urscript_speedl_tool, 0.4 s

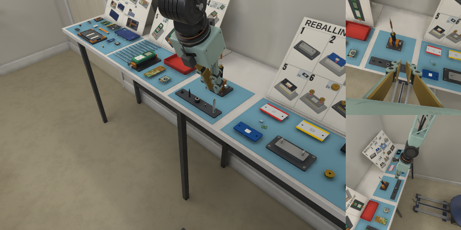R 103 517 731, 28 91 31, 74 0 -67, 19. Base. Camera 640, -4 66 75, 100 6 0

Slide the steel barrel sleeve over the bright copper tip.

speedl(in_tool([-0.039, 0.012, 0.046, -0.01, 0.00, 0.01]), a=5)
rq_move(227)
set_base([0.000, 0.000, 0.000])
